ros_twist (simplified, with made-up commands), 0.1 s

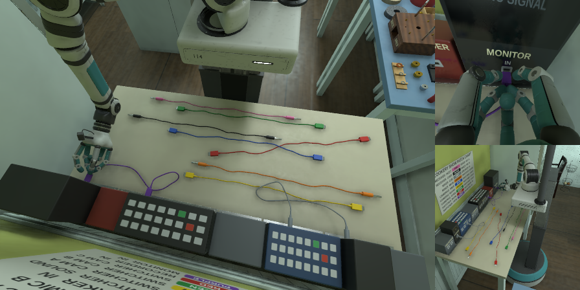R 494 -436 60, 95 -5 -32, -26 -68 -68, 21, tips 0 -28 146, 27 -9 147, 1 6 144, 12 -17 93, -9 -1 143. Base. Camera 598 127 735, -39 -15 -91, -21 97 -7

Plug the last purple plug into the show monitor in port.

twist: {linear: {x: 0.009, y: -0.002, z: 0.004}, angular: {x: 0.00, y: 0.00, z: 0.00}}
gripper: {position: 0.022}
thumb: {thumb_x: 0.000, thumb_y: 0.000, thumb_z: 0.000}
index: {index_x: 0.000, index_y: 0.000, index_z: 0.000}
middle: {middle_x: 0.000, middle_y: 0.000, middle_z: 0.000}
ring: {ring_x: 0.000, ring_y: 0.000, ring_z: 0.000}
little: {little_x: 0.000, little_y: 0.000, little_z: 0.000}
cmd_vel: {linear: {x: 0.000, y: 0.000}, angular: {z: 0.00}}
